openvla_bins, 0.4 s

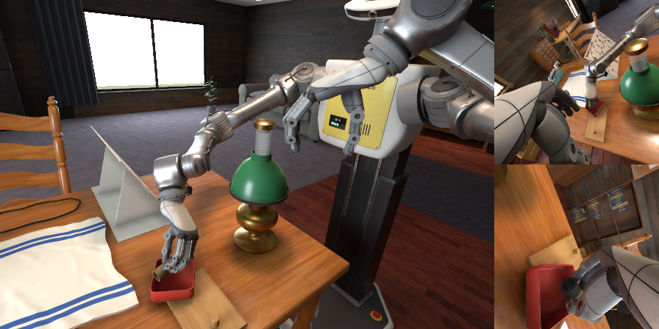R -185 241 644, -36 93 -1, 77 29 -57, 22, tips 15 31 134, 25 68 136, 6 69 135, -11 62 131. L 131 -36 460, -5 92 40, 98 12 -16, 72, tips 11 -6 134, 25 -95 136, 6 -95 135, -11 -96 132. Base. Camera 1317, 5 -92 -40

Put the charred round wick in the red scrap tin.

130 132 130 127 127 126 17 128 128 128 128 128 128 128 128 128 128 128 128 128 128 128 128 128 128 178 128 128 128 128 128 128 128 128 128 128 128 128 128 128 128
